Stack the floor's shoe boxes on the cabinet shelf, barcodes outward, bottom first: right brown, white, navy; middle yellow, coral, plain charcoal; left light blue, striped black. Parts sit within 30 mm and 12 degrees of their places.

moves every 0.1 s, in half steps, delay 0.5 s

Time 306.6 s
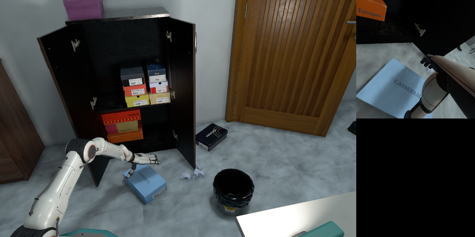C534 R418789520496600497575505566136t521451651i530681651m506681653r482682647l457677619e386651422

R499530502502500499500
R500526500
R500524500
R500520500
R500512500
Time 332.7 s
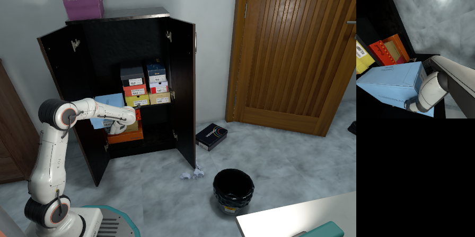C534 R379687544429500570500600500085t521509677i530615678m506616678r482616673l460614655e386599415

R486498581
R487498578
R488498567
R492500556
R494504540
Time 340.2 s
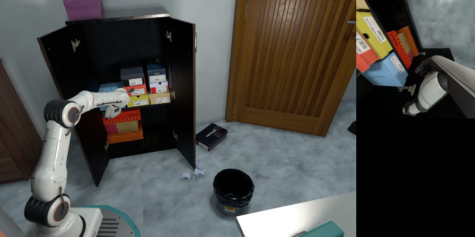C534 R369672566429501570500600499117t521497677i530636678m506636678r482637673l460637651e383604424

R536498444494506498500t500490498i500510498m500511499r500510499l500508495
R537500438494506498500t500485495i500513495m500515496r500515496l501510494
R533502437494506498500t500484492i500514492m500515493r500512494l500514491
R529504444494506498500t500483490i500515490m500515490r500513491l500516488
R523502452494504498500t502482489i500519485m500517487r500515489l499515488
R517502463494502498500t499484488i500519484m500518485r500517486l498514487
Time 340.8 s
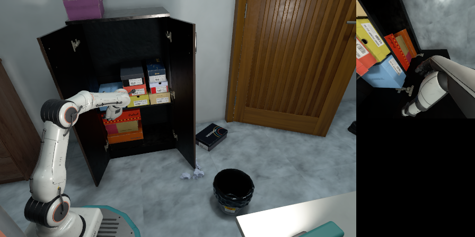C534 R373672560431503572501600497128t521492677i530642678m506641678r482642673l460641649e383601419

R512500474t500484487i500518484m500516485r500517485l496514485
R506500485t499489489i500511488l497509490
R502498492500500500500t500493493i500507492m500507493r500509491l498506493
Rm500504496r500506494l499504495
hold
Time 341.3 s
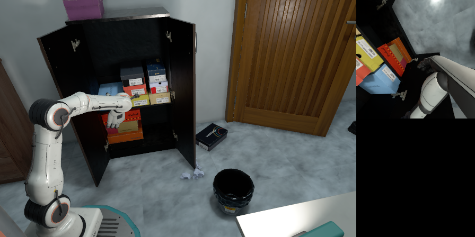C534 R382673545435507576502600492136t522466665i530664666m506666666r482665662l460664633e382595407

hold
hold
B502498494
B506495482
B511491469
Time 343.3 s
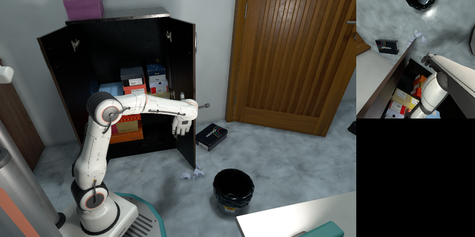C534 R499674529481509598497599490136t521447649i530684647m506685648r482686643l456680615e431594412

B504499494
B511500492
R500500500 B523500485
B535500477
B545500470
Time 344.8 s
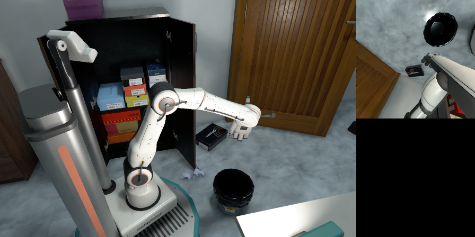C534 R589674512519509598494600492136t521447649i530684647m506685648r482686643l456680615e482594427

B522500484
B510500492
hold
hold
hold
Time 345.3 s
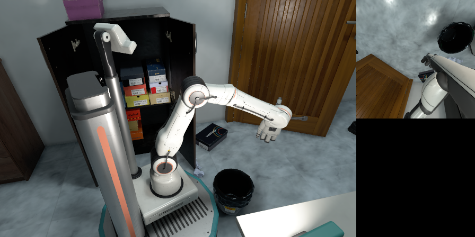C534 R627674505532509594493599493136t521447649i530684647m506685648r482686643l456680615e509594436

hold
R501510502494496498500
R503522505487492494500
R503534509482488490500
R507540512478486489500
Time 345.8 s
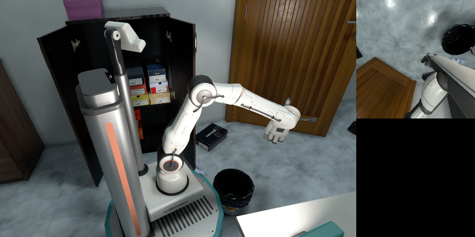C534 R634673502535509593493600493136t521447649i530684647m506685648r482686643l456680615e514594438

R508546515474484488500
R509548513473484486500
R509548513473482486500
R509546513473480486500
R510540516474480484500
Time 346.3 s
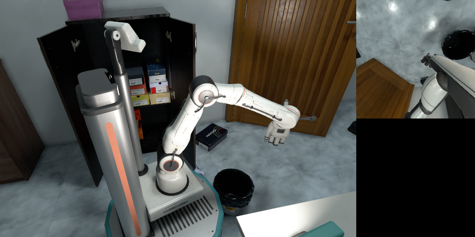C534 R635679504530516594498599484136t521447649i530684647m506685648r482686643l456680615e517595439

R510538516475482484500
R512538516475480484500
R514536517476480482500
R513534519478480483500
R515530521478480483500
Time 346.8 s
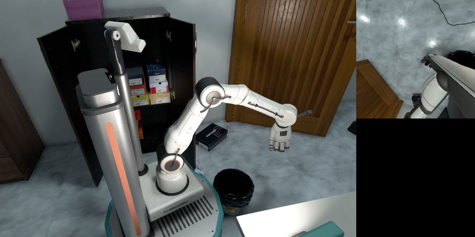C534 R637694507517536592515591461136t521447649i530684647m506685648r482686643l456680615e523599443

R514528523479478481500
R514528523479478481500
R513526525480478482500
R512524529480476482500
R514522529480476482500
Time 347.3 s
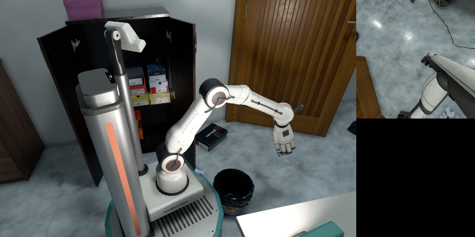C534 R640705512506555583538576447136t521447649i530684647m506685648r482686643l456680615e528603449

R514522531482476482500
R513520533483476480500
R510520536483476480500
R511518541485476481500
R509516540484476483500
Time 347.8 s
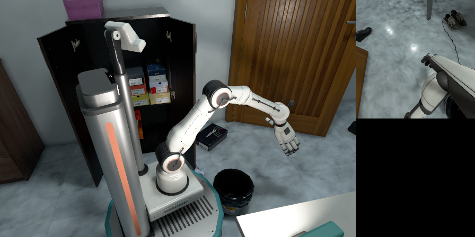C534 R644714518499570571563556446136t521447649i530684647m506685648r482686643l456680615e532607455

R506516542485474481500
R505516545485474481500
R503516547487474481500
R502514549487472481500
R500514548487472481500
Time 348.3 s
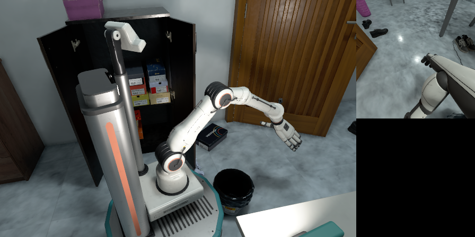C534 R647721527497582558583534456136t521447649i530684647m506685648r482686643l456680615e536612461

R497514551489472482500
R497514553489472482500
R494514557489472482500
R492514556491472483500
R487514557491472483500
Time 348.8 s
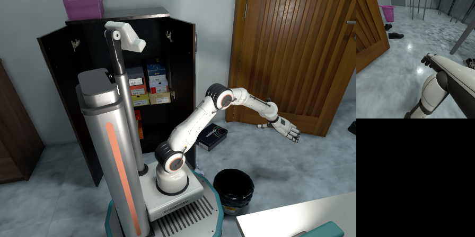C534 R649727539498590544596513476136t521447649i530684647m506685648r482686643l456680615e538618468

R485516558491470483500
R482514559490470484500
R478516558490470484500
R478516558493470483500
R477516558492472485500
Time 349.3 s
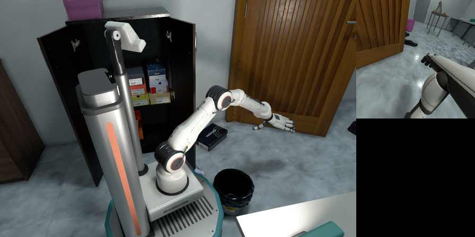C534 R648731553503594533600495504136t521447649i530684647m506685648r482686643l456680615e539623475

R475512557492472485500
R479494556501470484500
R485474552511470484500
R485464550515472486500
R479468550514472488500
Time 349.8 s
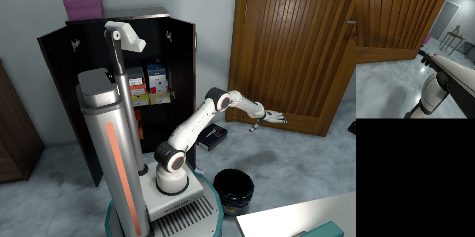C534 R643737569510596524592482533136t521447649i530684647m506685648r482686643l456680615e538629482

R466490550506470487500
R454516551497470489500
R447530553491470487500
R445530552492470485500
R441530549491468487500
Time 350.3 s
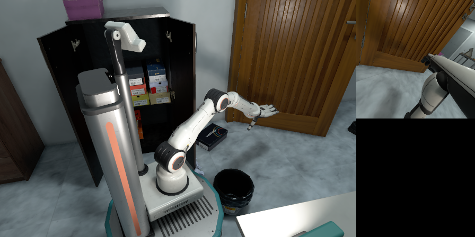C534 R638734585517594529576468557136t521447649i530684647m506685648r482686643l456680615e538632485

R440532547491468487500
R439534544491468487500
R437534542493468488500
R434534539493468488500
R433536536491468487500
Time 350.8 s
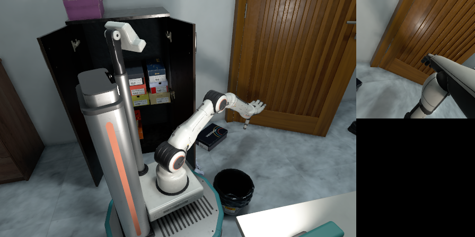C534 R626738600521593531552463577136t521447649i530684647m506685648r482686643l456680615e537636490

R431538534491468487500
R433538530493468489500
R429540527493468489500
R430540525493468489500
R429542523491466489500
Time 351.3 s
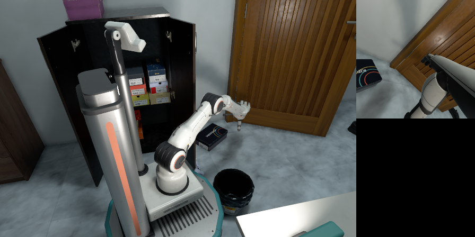C534 R608748612524593529520466592136t521447649i530684647m506685648r482686643l456680615e534643496

R437538517493470489500
R460522509495482494500
R487504502
hold
hold
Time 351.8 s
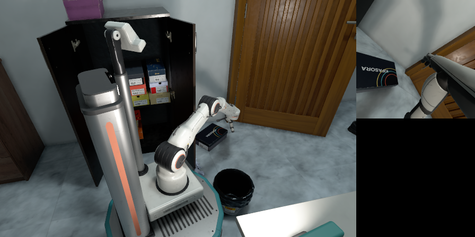C534 R589760621526592529486474596136t521447649i530684647m506685648r482686643l456680615e531650502

R501498498502500501500
hold
R485508502499492498500
R455526505494480492500
R433542507491470489500
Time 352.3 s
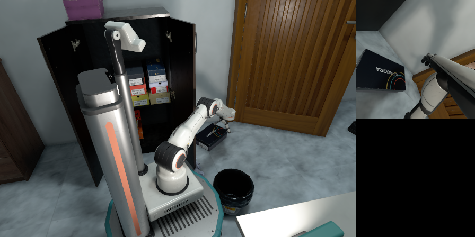C534 R580766624527592528471480594136t521447649i530684647m506685648r482686643l456680615e529653505

R429544508491466489500
R432544503491466489500
R431544500491468489500
R432544496493468489500
R437540496492468491500
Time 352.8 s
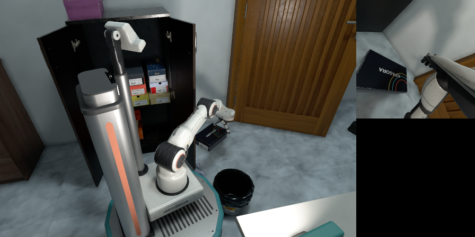C534 R576769624527592529464482591136t521447649i530684647m506685648r482686643l456680615e528655506

R442538497492472491500
R449530502494478492500
R458522502495482494500
R468514503497486497500
R480508503498492499500
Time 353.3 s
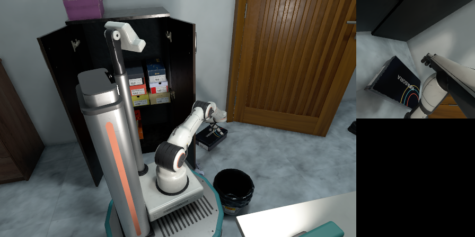C534 R557782625528591529436495576136t521447649i530684647m506685648r482686643l456680615e523662511

R489504501498496499500
R496498501500498500500
hold
hold
hold
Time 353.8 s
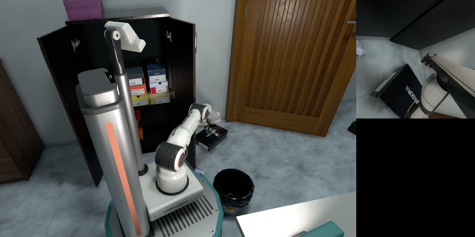C534 R544790626529591530421505561136t521447649i530684647m506685648r482686643l456680615e518668514

hold
hold
R502498501
hold
R501498498
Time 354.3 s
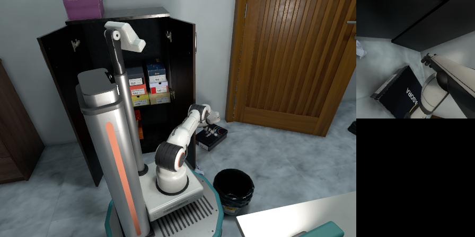C534 R542791626528591530420505560136t521447649i530684647m506685648r482686643l456680615e517669514

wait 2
R503514503
R505532506
R507548506
R509550511
R508548509
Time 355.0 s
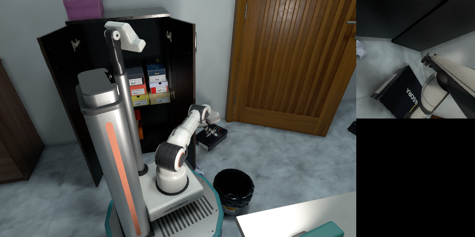C534 R543791626528591530420505560136t521447649i530684647m506685648r482686643l456680615e518669514

R506542508
R505532506
R501526502
R501522502
R500522500
